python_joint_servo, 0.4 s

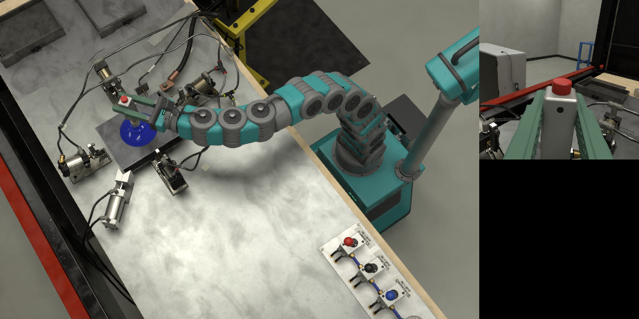R joints -7 5 8 16 -98 18 -101, 693 -306 1052, 60 -80 -3, -80 -60 0, 30. Torso joints 197. Camera 802 502 2370, -19 -35 -92, -83 56 -4
arm.servo_j([-0.115, 0.092, 0.145, 0.286, -1.716, 0.314, -1.755])
arm.gripper.move(0.030)
torso.move(0.197)

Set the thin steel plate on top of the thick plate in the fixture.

arm.servo_j([-0.106, 0.089, 0.140, 0.296, -1.727, 0.314, -1.721])
arm.gripper.move(0.000)
